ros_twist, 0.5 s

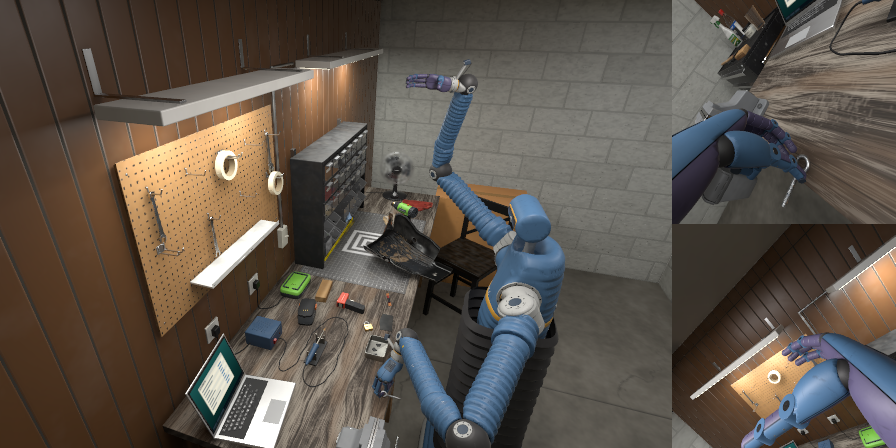R 491 -194 1114, 35 94 -5, 93 -34 11, 116, tips 15 -27 139, 23 111 142, 6 111 142, -11 112 137. L 450 400 35, 0 -2 -100, -48 -88 2, 24, tips 15 -21 144, 24 -60 142, 6 -60 142, -9 -35 60. Camera 300 1476 1331, 28 -84 -46, -95 -32 1

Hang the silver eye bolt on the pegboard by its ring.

right_twist: {linear: {x: -0.001, y: -0.001, z: 0.000}, angular: {x: 0.00, y: 0.00, z: 0.00}}
right_gripper: {position: 0.116}
right_thumb: {thumb_x: 0.000, thumb_y: 0.000, thumb_z: 0.000}
right_index: {index_x: 0.000, index_y: 0.000, index_z: 0.000}
right_middle: {middle_x: 0.000, middle_y: 0.000, middle_z: 0.000}
right_ring: {ring_x: 0.000, ring_y: 0.000, ring_z: 0.000}
left_twist: {linear: {x: -0.052, y: 0.005, z: 0.008}, angular: {x: -0.15, y: 0.01, z: 0.57}}
left_gripper: {position: 0.027}
left_thumb: {thumb_x: 0.000, thumb_y: 0.000, thumb_z: 0.000}
left_index: {index_x: 0.000, index_y: -0.003, index_z: 0.000}
left_middle: {middle_x: 0.000, middle_y: -0.003, middle_z: 0.000}
left_ring: {ring_x: 0.002, ring_y: 0.008, ring_z: 0.018}
